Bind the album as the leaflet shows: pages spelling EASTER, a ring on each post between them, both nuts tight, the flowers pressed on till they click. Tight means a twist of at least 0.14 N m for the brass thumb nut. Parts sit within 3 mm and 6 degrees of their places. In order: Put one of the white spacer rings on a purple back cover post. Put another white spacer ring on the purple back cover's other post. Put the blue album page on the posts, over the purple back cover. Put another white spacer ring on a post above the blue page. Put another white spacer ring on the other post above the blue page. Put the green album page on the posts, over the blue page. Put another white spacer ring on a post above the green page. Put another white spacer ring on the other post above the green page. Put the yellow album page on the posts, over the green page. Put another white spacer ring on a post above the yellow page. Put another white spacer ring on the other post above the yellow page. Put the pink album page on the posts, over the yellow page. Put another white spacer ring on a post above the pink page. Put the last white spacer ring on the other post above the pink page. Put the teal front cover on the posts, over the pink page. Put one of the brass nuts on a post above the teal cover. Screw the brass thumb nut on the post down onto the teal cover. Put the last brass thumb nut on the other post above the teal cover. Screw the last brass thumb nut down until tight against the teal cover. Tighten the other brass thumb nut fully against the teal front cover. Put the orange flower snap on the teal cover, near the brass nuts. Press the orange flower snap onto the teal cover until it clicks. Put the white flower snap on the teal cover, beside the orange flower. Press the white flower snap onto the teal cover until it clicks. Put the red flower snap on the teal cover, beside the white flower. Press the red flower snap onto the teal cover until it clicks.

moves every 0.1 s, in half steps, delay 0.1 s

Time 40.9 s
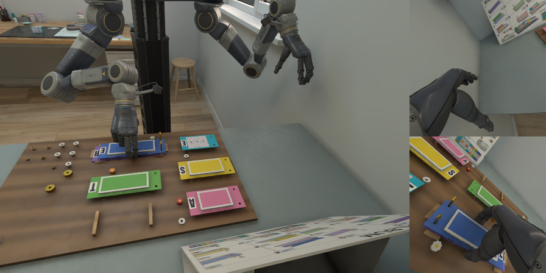C538 R455621380497600498523499403069t515502624i524586626m507586626r490541561l479540555e378596427 L587571435503600497444504583096t515512623i521394624m504394625r487393622l472396602e571586499

R498500500t500498500i500502500m500502500r500500501
Rt500497500i500504500m500504500
Rt500496500i500505500m500505500
Rt500498500i500507500m500507500r500500502l500500502
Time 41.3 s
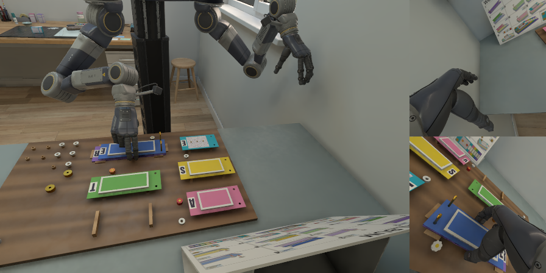C538 R454622380497600498523499403075t515499624i524589626m507589626r490541562l479540555e378596428 L587571435503600497444504583096t515512623i521394624m504394625r487393622l472396602e571586499

Rl500499503
Rt500501500r500500502
Rr500500502l500499502
Rr500500502
hold
Rl501500501
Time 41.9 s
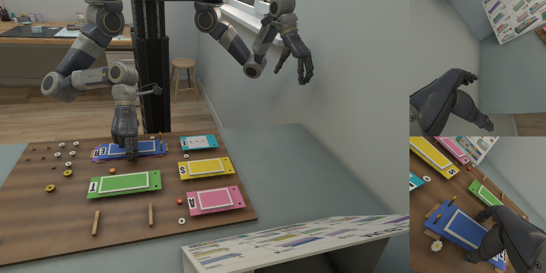C538 R455622380497600498523499403082t515498624i524595626m507595626r490540565l478539559e378596428 L587571435503600497444504583096t515512623i521394624m504394625r487393622l472396602e571586499

hold
R498492502
R498478502
R500448500
R500426500e514474450
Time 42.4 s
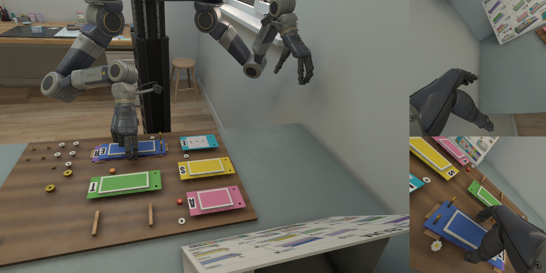C538 R454618380497600498523499403082t515498624i524595626m507595626r490540566l479539559e379595425 L587571435503600497444504583096t515512623i521394624m504394625r487393622l472396602e571586499

R500440502
R498468502
R498488502
hold
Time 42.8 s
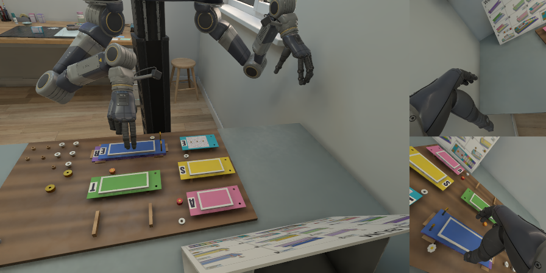C538 R455608380497600498523499403082t515498624i524595626m507595626r490540566l479539559e381592419 L587571435503600497444504583096t515512623i521394624m504394625r487393622l472396602e571586499

hold
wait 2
Ri499501500m500499500
Rt500498500i497503500m499487498
Rt500494500i495507500m498463483
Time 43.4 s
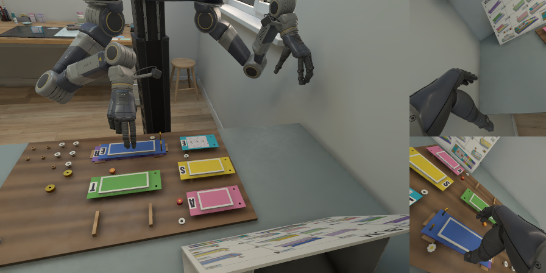C538 R455608380497600498523499403082t515498624i524596626m507594626r490540566l479539559e381592419 L587571435503600497444504583096t515512623i521394624m504394625r487393622l472396602e571586499

Rt500491499i493508498m499453460
Rt500492499i494506498m501466455
Rm501486468
Rm501497487
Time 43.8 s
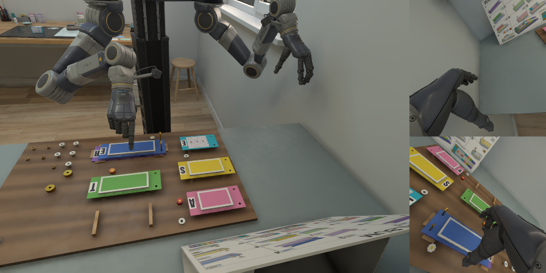C538 R455608380497600498523499403072t515488623i516604624m506545583r490540566l479539559e381592419 L587571435503600497444504583096t515512623i521394624m504394625r487393622l472396602e571586499

Rm500499495
hold
hold
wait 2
R487498497500504500500t500510502i500488502
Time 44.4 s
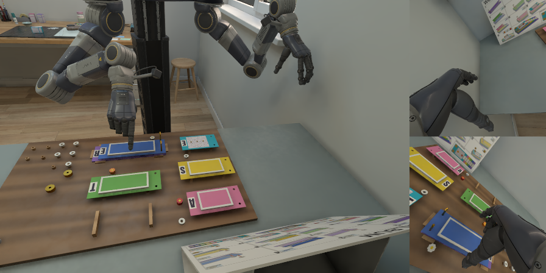C538 R455608380497600498523499403072t515488623i515605624m506544574r490540566l479539559e381592419 L587571435503600497444504583096t515512623i521394624m504394625r487393622l472396602e571586499

R473500489500508498500t500516501i500482497
R457502481501514494500t500515499i500484495
R441502474500520492500t500510495i500487486
R423502465502528491500t500510488i501489486e469506545
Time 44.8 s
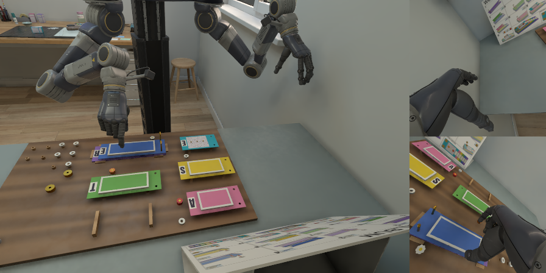C538 R448608376499600499515499401046t515504624i515586620m506544574r490540566l479539559e378593423 L587571435503600497444504583096t515512623i521394624m504394625r487393622l472396602e571586499

R412502459502530491500t501511484i501489489e469504547
R407504458500532490500t501510487i501490496e474508549
R407504458499532488500t501512493e483510546
R410508460500532490500t501510498i501495500e488508541
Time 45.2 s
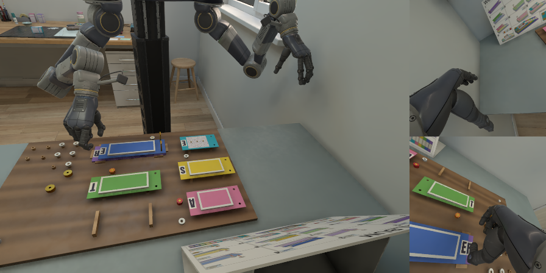C538 R429609368507600499491500400026t517517608i517572608m506544574r490540566l479539559e371595434 L587571435503600497444504583096t515512623i521394624m504394625r487393622l472396602e571586499

R414514461498530492500t500504500i500496500e491508537
R432528469496524493500i500497500e501512533
R457538481497516495500t500499500
R480534492t500503500
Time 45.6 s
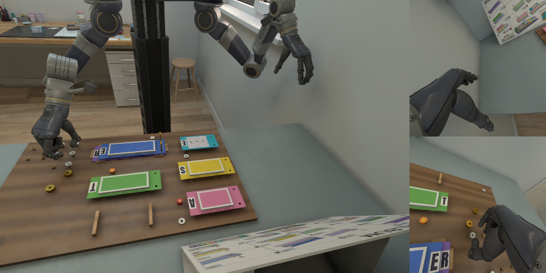C538 R413614360513599496472500404018t517523607i517567608m506544574r490540566l479539559e370597443 L587571435503600497444504583096t515512623i521394624m504394625r487393622l472396602e571586499

R494522499t500501499i500498499
R498510502t500502499i500497499m500500498r500500498l500500498
Ri500499499m501500500r499500500l500499500
Rt500502499i500499499m500500499r500500499l500500499
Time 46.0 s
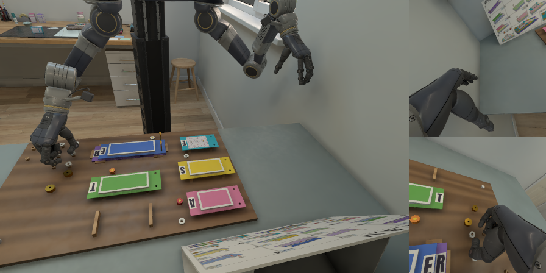C538 R411618359513599496470500405015t517525606i517566607m506543573r490540565l479539559e371600447 L587571435503600497444504583096t515512623i521394624m504394625r487393622l472396602e571586499

Rt501501500i500502500m500500501r500500501l500500501
R500502502
R504514499m500500501
R505526497
R504526499
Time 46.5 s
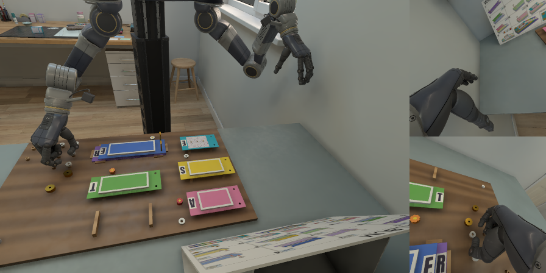C538 R411619359513599496470500405014t518526606i518567607m506543574r490540566l479539559e372600447 L587571435503600497444504583096t515512623i521394624m504394625r487393622l472396602e571586499

R500522502
R498514502
R498506502
hold
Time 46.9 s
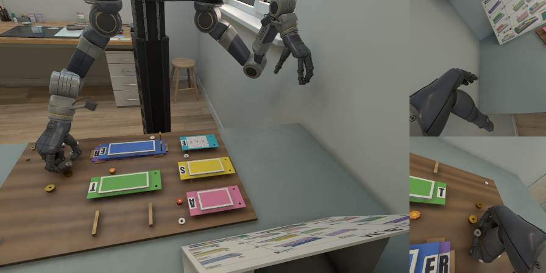C538 R412624358513599496470500404014t518526606i517567607m506543574r490540566l479539559e374602449 L587571435503600497444504583096t515512623i521394624m504394625r487393622l472396602e571586499

hold
Rt500504500i500496500
Rt500505500
Ri501496500
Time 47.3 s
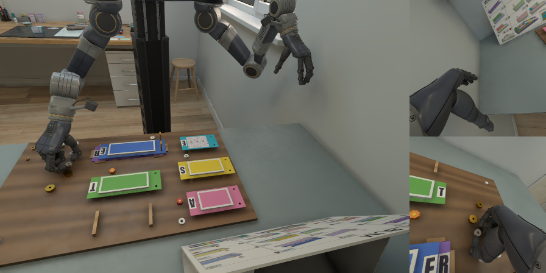C538 R412625359513599496470500404012t518528606i517566607m506543574r490540566l479539559e374602449 L587571435503600497444504583096t515512623i521394624m504394625r487393622l472396602e571586499

Ri501496500
Ri501496500
Rt500502500i500496500
Rt500503500i500496500
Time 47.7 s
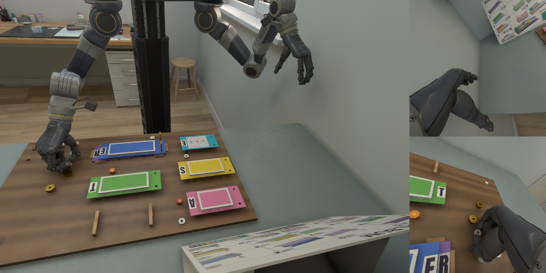C538 R412625359513599496470500404006t518532606i519561607m506543574r490540566l479539559e374602449 L587571435503600497444504583096t515512623i521394624m504394625r487393622l472396602e571586499

Rt500503500i500496500
Rt500499500i500499500
Rt500500499i500498499m500500498r500500498l500500498
R500500500502500500500t500501499m500500497r500500497
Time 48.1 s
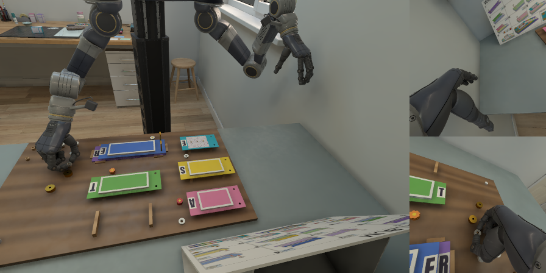C538 R412624359513599496470500404004t518532607i518559608m506543574r490540566l479539559e374602449 L587571435503600497444504583096t515512623i521394624m504394625r487393622l472396602e571586499

Rt500503499i500497499m500500497l501500497
R498500502m500500497r500500497l501501498
Rm500500497r500501498
Rl500501499
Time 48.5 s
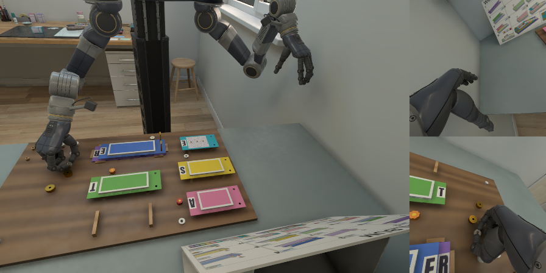C538 R412625359513599496470501405003t518533606i518559608m506543570r490540562l479540556e374602449 L587571435503600497444504583096t515512623i521394624m504394625r487393622l472396602e571586499

Rr500501499
R500494500
R500482502e491490488
R500464502e485484479
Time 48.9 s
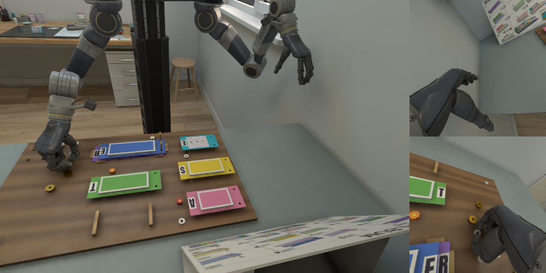C538 R412624358514599496470501405003t518533606i518559608m506543568r490541561l479540555e374602448 L587571435503600497444504583096t515512623i521394624m504394625r487393622l472396602e571586499

R503448503e486480470
R522438510e491478457
R549438518e499478447
R571460526e513488446
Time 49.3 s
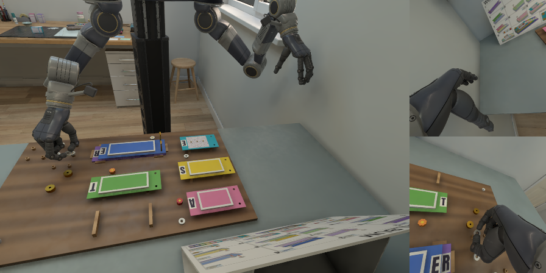C538 R417611360514599496470500405003t518533606i518559608m506543568r490541561l479540555e371597439 L587571435503600497444504583096t515512623i521394624m504394625r487393622l472396602e571585499

R586482529e528498447
R591494532e536502447
R593498531e542502448
R593500533e550500446
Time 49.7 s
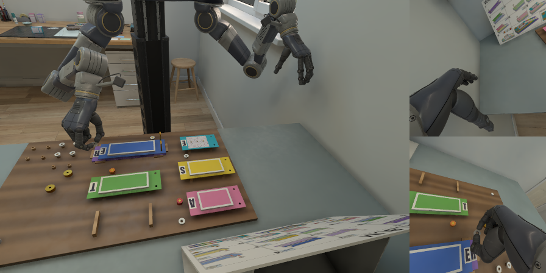C538 R434608366513599496470500405003t518533606i518559608m506543568r490541561l479540555e376597431 L587571435503600497444504583096t515512623i521394624m504394625r487393622l472396602e571586499

R591500534e556498445
R591500532e560498446
R591500532500498500500e567494449
R591500532e574492452
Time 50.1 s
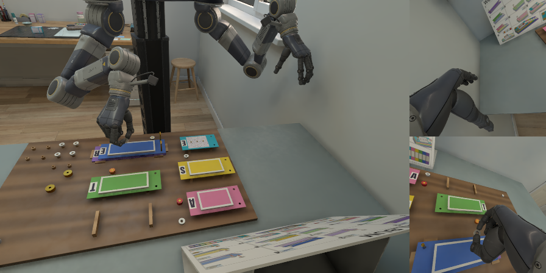C538 R455609373513599496470500404003t518533606i518559608m506543568r490541561l479540555e388596419 L587571435503600497444504583096t515512623i521394624m504394625r487393622l472396602e571586499

R588500530e577492457
R575498527e569492467
R560498522e555492478
R538500516e538494486
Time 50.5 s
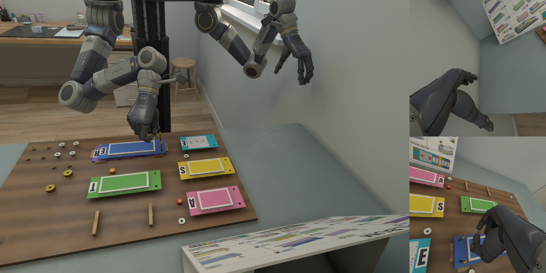C538 R473609378513599496471500404003t518533606i518559608m506543568r490541561l479540555e404595410 L587571435503600497444504583096t515512623i521394624m504394625r487393622l472396602e571586499

R521500510e523496493
R509498504
hold
hold
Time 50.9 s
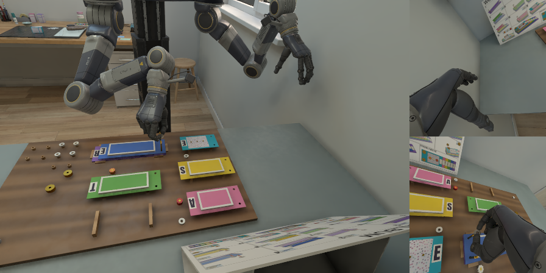C538 R478609380513599496471500404003t518533606i518559608m506543568r490541561l479540555e409594408 L587571435503600497444504583096t515512623i521394624m504394625r487393622l472396602e571585499

hold
hold
R498510498498500500500
R496520499
R496518499
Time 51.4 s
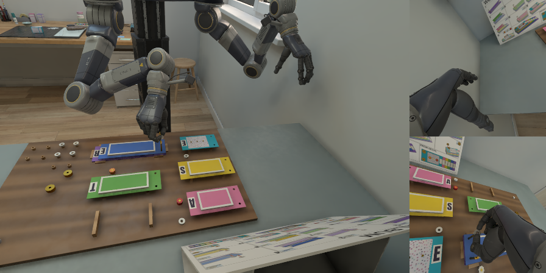C538 R477611380513599496471500404003t518533606i518559608m506543568r490541561l479540555e408595409 L587571435503600497444504583096t515512623i521394624m504394625r487393622l472396602e571586499

R498512500
R498508500
R498506500
R498506500
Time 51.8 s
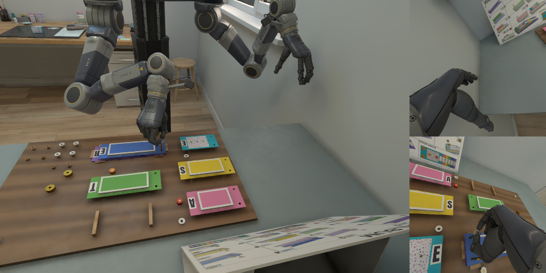C538 R477613379513599496471500404003t518533606i518559608m506543568r490541561l479540555e408596410 L587571435503600497444504583096t515512623i521394624m504394625r487393622l472396602e571586499

R498508502
R498508502
R498510502
R498520502
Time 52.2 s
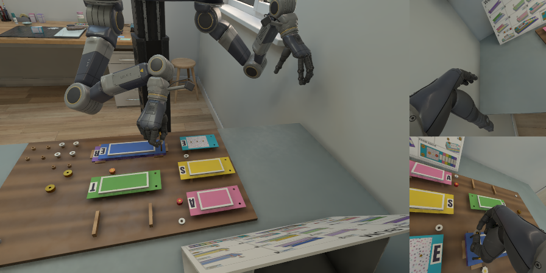C538 R477615380513599496471500404003t518533606i518559608m506543568r490541561l479540555e407596411 L587571435503600497444504583096t515512623i521394624m504394625r487393622l472396602e571586499

R498528500
R498532500
R498530500t500501500e490506510
R498520500i500499500
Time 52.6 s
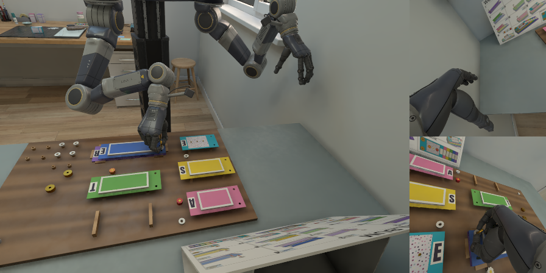C538 R477621380513599496471500404003t518533606i518559608m506543568r490541561l479540555e406599414 L587571435503600497444504583096t515512623i521394624m504394625r487393622l472396602e571586499

R496508501t500499500i500501500
Rt500498500i500503500
R498500502t500496501i499504500
Rt500494500i499508500m500500502r500500502l500500501
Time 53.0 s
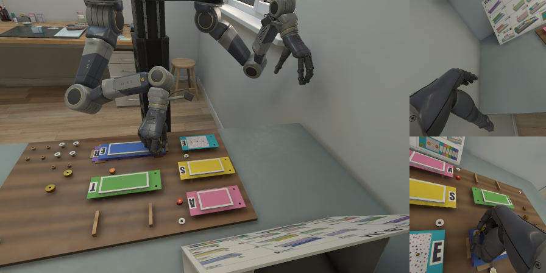C538 R477623380513599496471500404005t518532607i518560608m506543568r490541561l479540555e405599415 L587571435503600497444504583096t515512623i521394624m504394625r487393622l472396602e570585499

Rt500496500m500500504l500500502
Rm500500504
R498496500m500500503r500500502l500500502
R498486500m500500502
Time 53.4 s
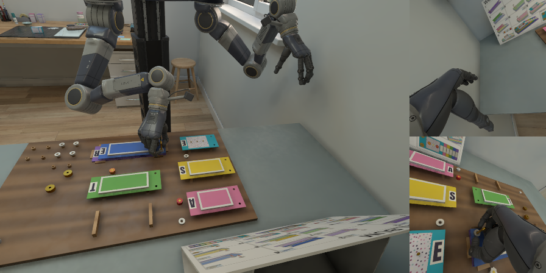C538 R477623380513599496471500404014t518527607i517567608m506543572r490541563l478540557e405599415 L587571435503600497444504583096t515512623i521394624m504394625r487393622l472396602e570585499

R498474500r500500502
R498454500r500499501l500499501
R490440500500502500500m500500501r500499501
R456450497500506500500r500499501e483486487
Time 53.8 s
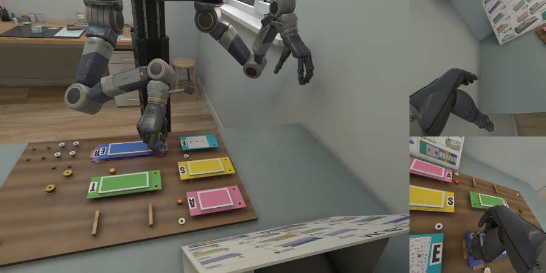C538 R477615379513599496471500404014t518527607i517568608m506543574r490541565l478540559e406598412 L587571435503600497444504583096t515512623i521394624m504394625r487393622l472396602e570586499

R422468490500510500500l501500501e449496509
R403486488500510500500e433508531
R399496489500510500500e430512544
R399498489500510500500e431512549
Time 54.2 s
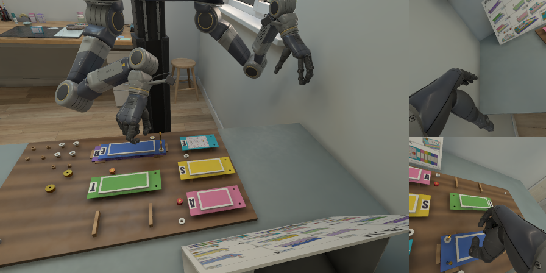C538 R460610377513599495464500407014t518527607i517568608m506543574r490540566l479539560e398597414 L587571435503600497444504583096t515512623i521394624m504394625r487393622l472396602e571586499

R401498488500512500500e436508555
R401500488500512502500e441506560
R401500488500510502500e447504560
R399500489500510500500e452504563
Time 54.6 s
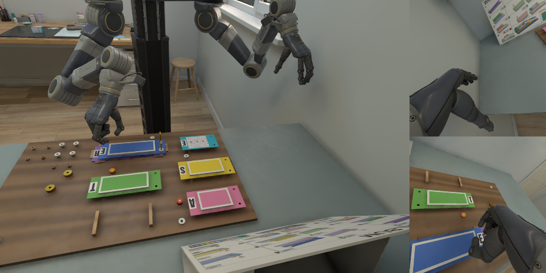C538 R438610374512599494457500410014t518527607i517568608m506543574r490540566l479539560e383599427 L587571435503600497444504583096t515512623i521394624m504394625r487393622l472396602e571585499

R399500489500512500500e458502562
R401504488500512500500e464500563
R408512489500510500500e473500563
R429526493500508500500
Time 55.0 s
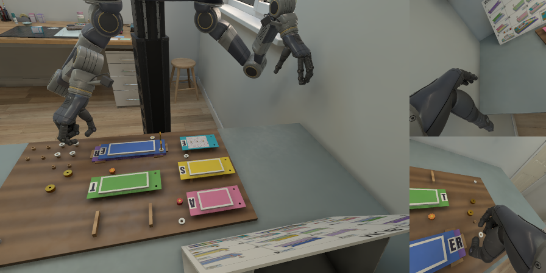C538 R417610372512599493449500414014t518527607i517568608m506543574r490540566l479539560e374600441 L587571435503600497444504583096t515512623i521394624m504394625r487393622l472396602e571586499

R452536496500506502500
R477532499
R494522501
R500510502
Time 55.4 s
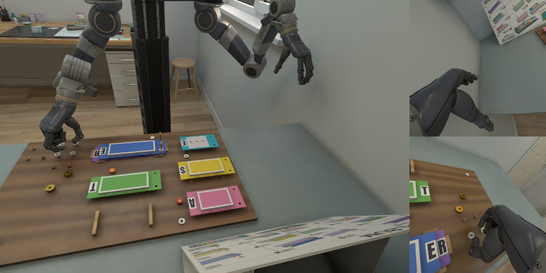C538 R408617371512599493447500415014t518527607i517568608m506543574r490540566l479539560e372601452 L587571435503600497444504583096t515512623i521394624m504394625r487393622l472396602e571586499

hold
hold
R502514500500500498500
R504528499
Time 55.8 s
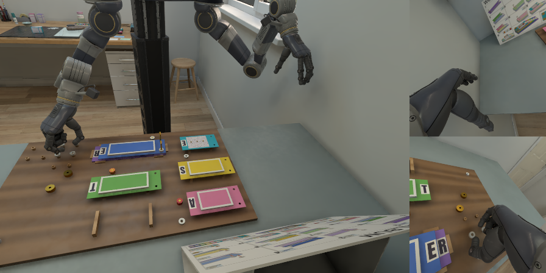C538 R408618371511599493447500415014t518527607i517568608m506543574r490540566l479539560e373602453 L587571435503600497444504583096t515512623i521394624m504394625r487393622l472396602e571586499

R502528500
R500522500
R498514502e498500509
R498506502
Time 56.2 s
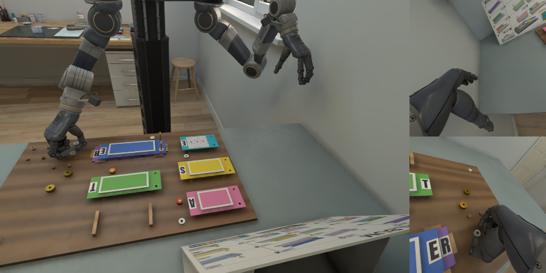C538 R409624370512599493447500415014t518527607i517568608m506543574r490540566l479539560e375604456 L587571435503600497444504583096t515512623i521394624m504394625r487393622l472396602e571586499

hold
hold
Rt500504499i501495499
Rt500505499
Ri501495500
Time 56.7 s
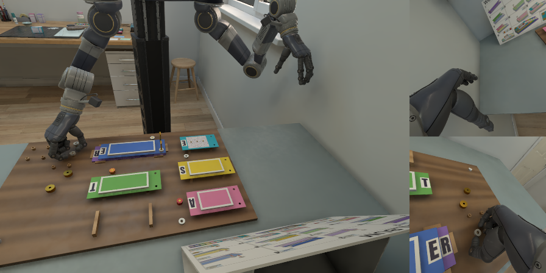C538 R409625370512599493447500416013t518527607i517567608m506543574r490540566l479539560e374603457 L587571435503600497444504583096t515512623i521394624m504394625r487393622l472396602e571586499

Ri500495500
Ri500495500
Rt500501500i500495500
Rt500499500i500499500
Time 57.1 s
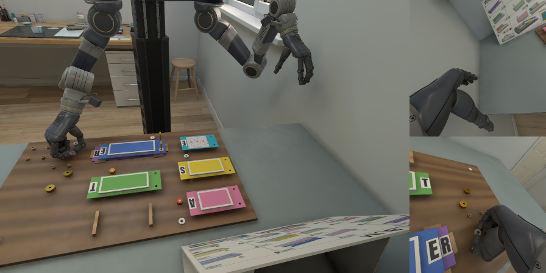C538 R409625370512599493447500415005t518532606i518560608m506543574r490540566l479539560e374603457 L587571435503600497444504583096t515512623i521394624m504394625r487393622l472396602e571586499

Rt500501499i500499499m500500498r500500499l500500499
Rm500500497r500500497l500500497
Rt500503500i500497499m500500497
Rt500502500m500500497r500500497
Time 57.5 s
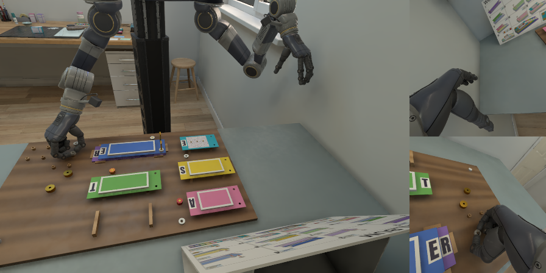C538 R409625370512599493447500415004t518532606i518559608m506543573r490540565l479539559e374603456 L587571435503600497444504583096t515512623i521394624m504394625r487393622l472396602e571586499

Rm500500497l500501498
Rr499501498
hold
R498494500i501497498
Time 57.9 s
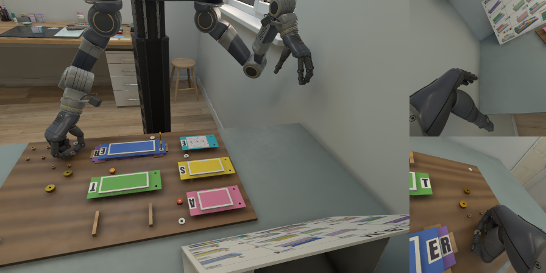C538 R409624370512599493447500415004t518533606i518559608m507543569r490540562l479540556e374603456 L587571435503600497444504583096t515512623i521394624m504394625r487393622l472396602e571586499

R498484500
R498464502
R503448503
R524440509498496500500
